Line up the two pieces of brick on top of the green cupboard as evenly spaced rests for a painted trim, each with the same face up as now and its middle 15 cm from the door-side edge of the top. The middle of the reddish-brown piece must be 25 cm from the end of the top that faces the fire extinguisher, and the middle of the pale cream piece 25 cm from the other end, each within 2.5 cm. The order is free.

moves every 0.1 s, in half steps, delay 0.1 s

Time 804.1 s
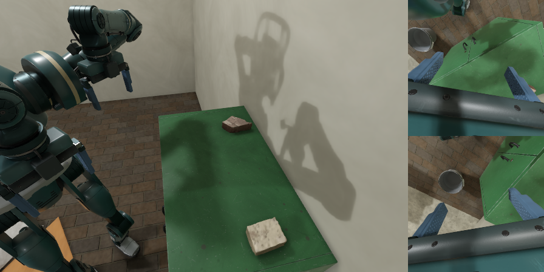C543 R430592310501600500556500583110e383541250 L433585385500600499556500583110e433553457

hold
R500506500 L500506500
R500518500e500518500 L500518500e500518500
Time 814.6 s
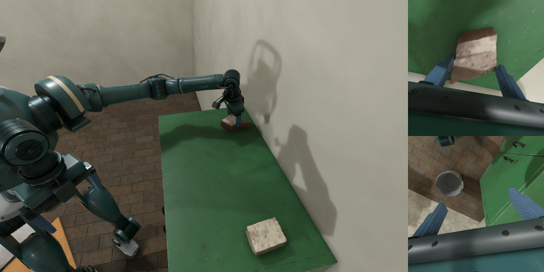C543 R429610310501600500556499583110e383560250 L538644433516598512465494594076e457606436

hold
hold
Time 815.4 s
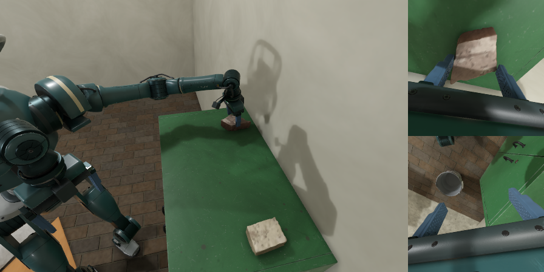C543 R429610310501600500556499583110e383560250 L538644433516598512465494594076e457606436

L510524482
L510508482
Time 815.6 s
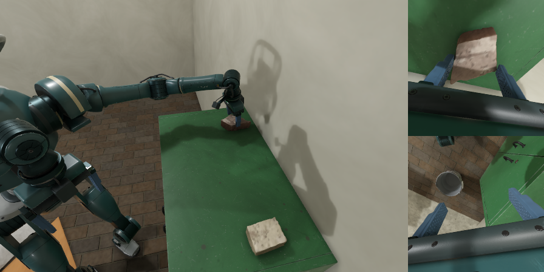C543 R429610310501600500556499583110e383560250 L538644433516598512465494594076e458605436

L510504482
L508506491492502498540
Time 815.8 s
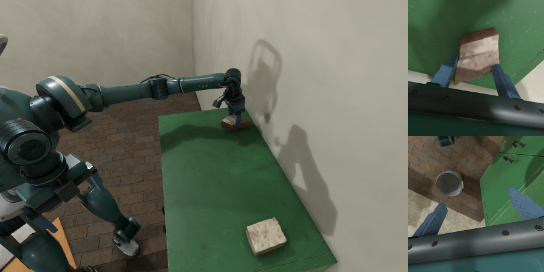C543 R430610310501600500556499583110e383560250 L539643430516598508467497594056e458605436

L502502498495500497540
L502498502496500497540
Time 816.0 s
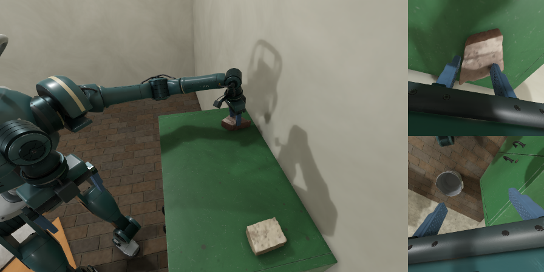C543 R430610310501600500556500583110e383560250 L540643430516598507467499594063e458605436

L502492502498500500540
L500488498498500500538
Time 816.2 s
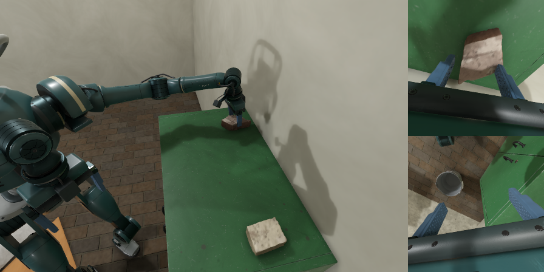C543 R430610310501600500556500583110e383560250 L540642431516598507467499594081e458605436

L500492498
L500496500
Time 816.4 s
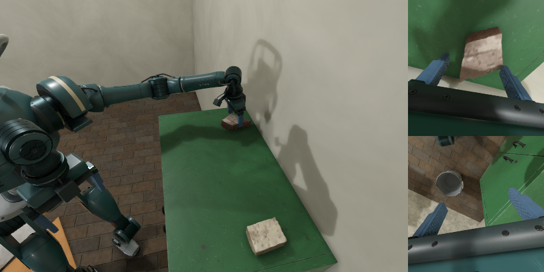C543 R430610310501600500556500583110e383560250 L540641430517598506467500594099e458604436

hold
hold
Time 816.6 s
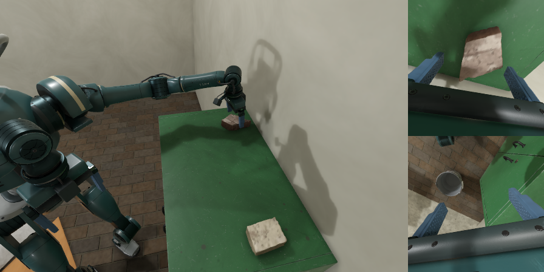C543 R430610310501600500556500583110e383560250 L540641430517598506467500594110e458604436

hold
hold
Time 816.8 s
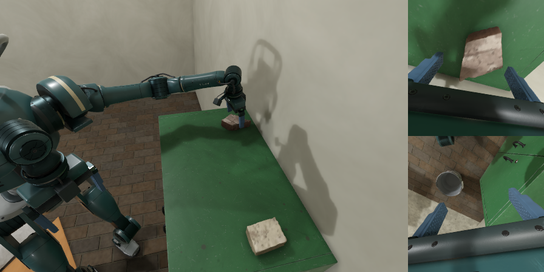C543 R430610310501600500556500583110e383560250 L540641430517598506467500594110e458604436

L497518516500496500500
L494536527500494500500
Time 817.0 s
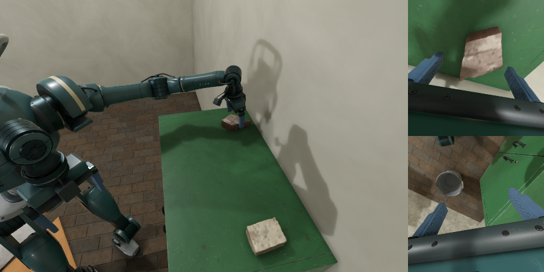C543 R430610310501600500556500583110e383560250 L539642431517598506466500594110e457605437

L497542522
L502536509
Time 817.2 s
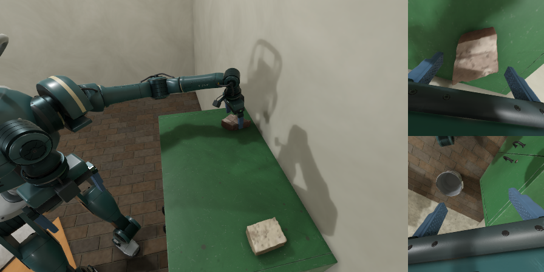C543 R430610310501600500556500583110e383560250 L539647434516598506464500593110e456606438

L502522500
hold
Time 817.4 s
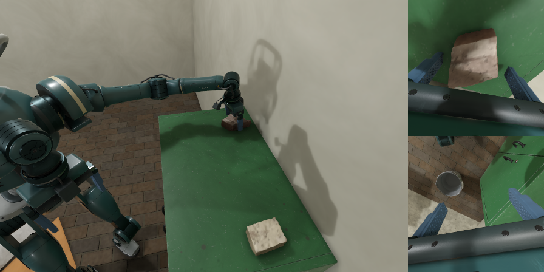C543 R430610310501600500556500583110e383560250 L539649434516598506464500593110e456606438

L500500500
L500500502500500500491
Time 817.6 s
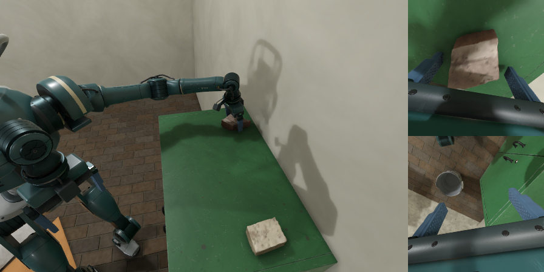C543 R430610310501600500556500583110e383560250 L539649434516598506464500593110e456606438

hold
L500500500
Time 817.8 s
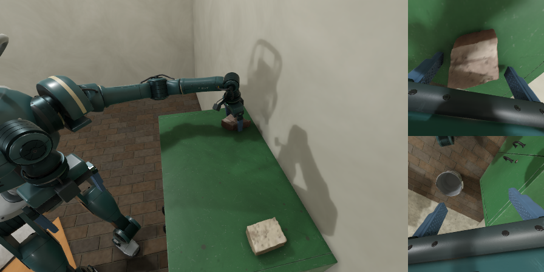C543 R430610310501600500556500583110e383560250 L539650434516598506464500593101e456606438

hold
L500500500500500500460
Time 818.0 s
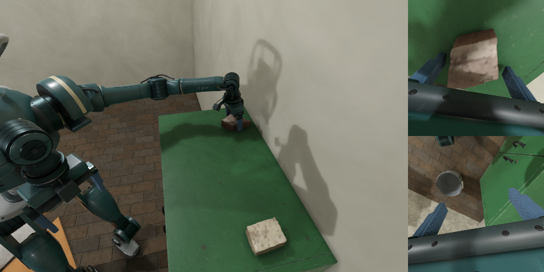C543 R430610310501600500556500583110e383560250 L539649434516598506464500593101e456606438

L500500500500500500460
L500500500500500500460
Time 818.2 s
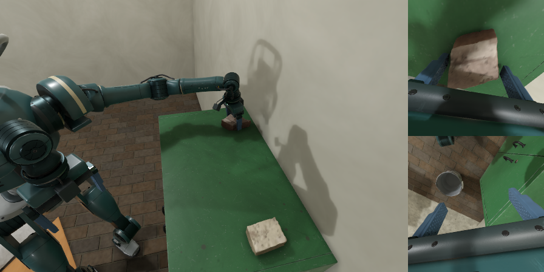C543 R430610310501600500556500583110e383560250 L539649434516598506464500593083e456606438

L500500500500500500460
L500500500500500500490
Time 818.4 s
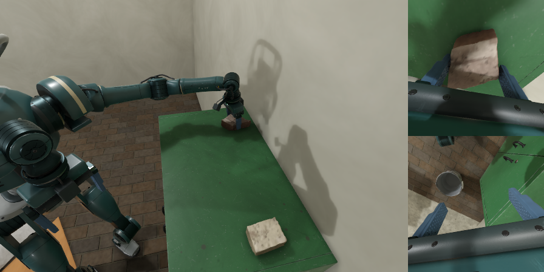C543 R430610310501600500556500583110e383560250 L539649434516598506464500593081e456606438

L500500500500500500490
L500500500500500500490
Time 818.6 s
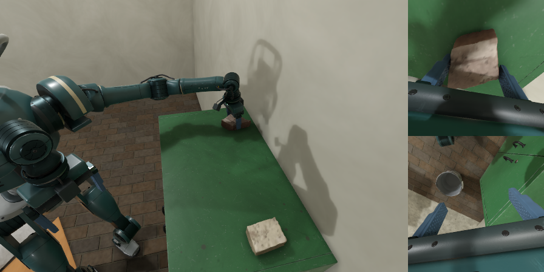C543 R430610310501600500556500583110e383560250 L539649434516598506464500593080e456606438

hold
hold
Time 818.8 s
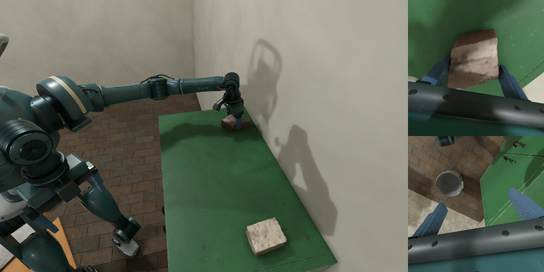C543 R430610310501600500556500583110e383560250 L539649434516598506464500593080e456606438

hold
hold
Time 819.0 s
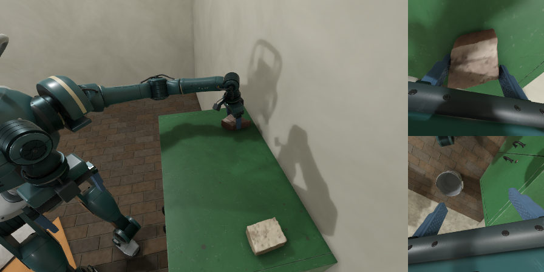C543 R430610310501600500556500583110e383560250 L539649434516598506464500593080e456606438

L501476496
L497452487500502500500
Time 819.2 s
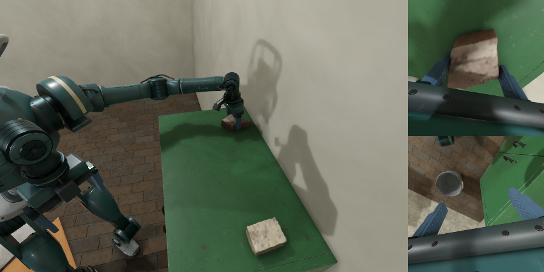C543 R430610310501600500556500583110e383560250 L539648434516599506464500593080e457606438

L488442461500506500500
L478448430500510500500
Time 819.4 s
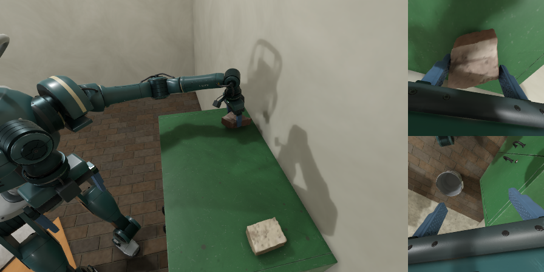C543 R430610310501600500556500583110e383560250 L538642430516598506466500594080e457604438

L472470410500514500500
L470488402498516500500e499516496
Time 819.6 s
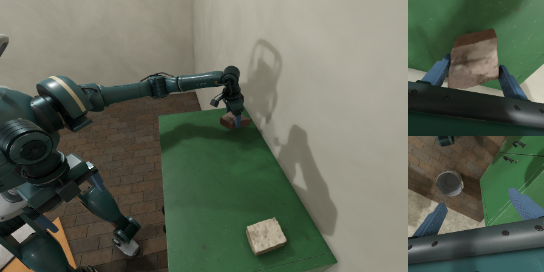C543 R430610310501600500556500583110e383560250 L535638421517598506471499596080e456604438

L468498399498516500500
L468500399500516500500
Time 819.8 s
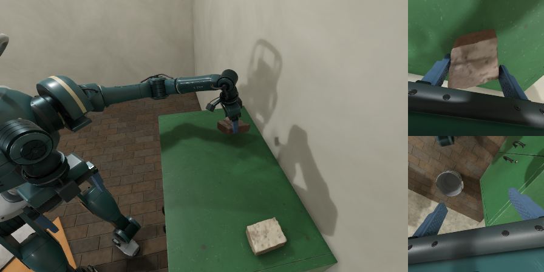C543 R430610310501600500556500583110e383560250 L531638410517598504477500597080e457607437

L468498399500518502500
L468498397498518502500
